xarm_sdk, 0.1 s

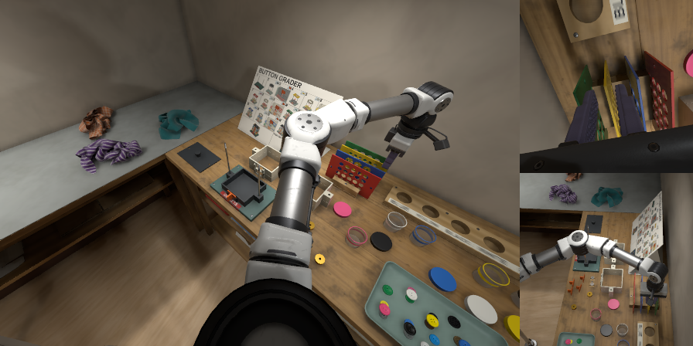R 790 -326 130, 0 0 -100, -83 55 0, 22. Base. Head 10 47. Camera 248 13 593, 67 11 -73, 17 -99 0
arm.set_servo_cartesian([789.9, -326.3, 130.1, 179.8, 0.2, -123.6])
arm.set_gripper_position(170)
base.move(0.0, 0.0, 0.0)
head.move(9.7, 47.1)

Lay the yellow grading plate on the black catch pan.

arm.set_servo_cartesian([789.8, -325.5, 111.6, 179.9, 0.1, -123.4])
head.move(9.8, 47.0)
